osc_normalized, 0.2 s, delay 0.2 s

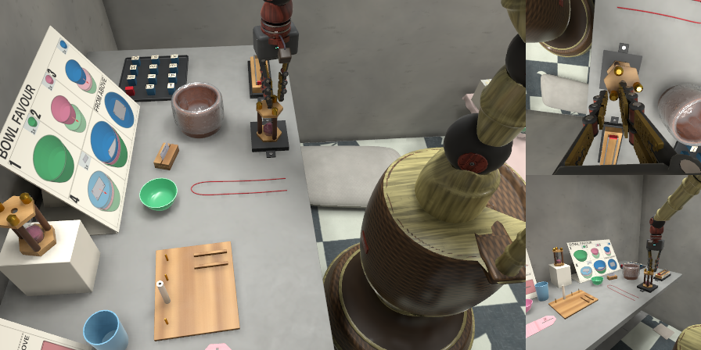R 431 -240 129, 0 0 -100, 98 18 0, 19. Camera 520 569 801, -5 -64 -77, -100 8 0

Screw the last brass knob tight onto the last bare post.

[0.000, 0.004, 0.000, 0.002, 0.000, 0.655, 0.71]
